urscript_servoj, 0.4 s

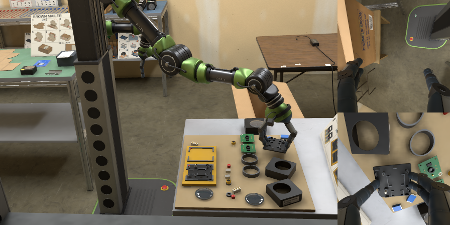R joints 29 41 52 6 -53 171, 688 -546 996, 0 0 -100, -93 37 0, 61, tips 0 -38 145, 12 39 147, -12 40 147. L joints 0 -57 145 0 -108 0, 138 219 982, 34 0 -94, -94 0 -34, 126, tips 0 75 145, 12 -74 147, -12 -74 147. Torso joints 761. Base. Camera 494 -1816 1762, -13 88 -45, 99 11 -6
servoj([0.5023, 0.7126, 0.8999, 0.0995, -0.9175, 2.9849]) # right
rq_move(132) # right
set_thumb([0.000, -0.038, 0.145]) # right
set_index([0.012, 0.039, 0.147]) # right
set_middle([-0.012, 0.040, 0.147]) # right
servoj([0.0026, -0.9902, 2.5243, 0.0008, -1.8878, -0.0055]) # left
rq_move(0) # left
set_thumb([0.000, 0.075, 0.145]) # left
set_index([0.012, -0.074, 0.147]) # left
set_middle([-0.012, -0.074, 0.147]) # left
set_torso([0.761])
set_base([0.000, 0.000, 0.0000])

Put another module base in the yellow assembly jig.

servoj([0.5028, 0.7109, 0.9583, 0.0962, -0.9764, 2.9912]) # right
rq_move(162) # right
set_thumb([0.000, -0.016, 0.140]) # right
set_index([0.012, 0.020, 0.144]) # right
set_middle([-0.012, 0.020, 0.144]) # right
set_base([0.000, 0.000, -0.0001])
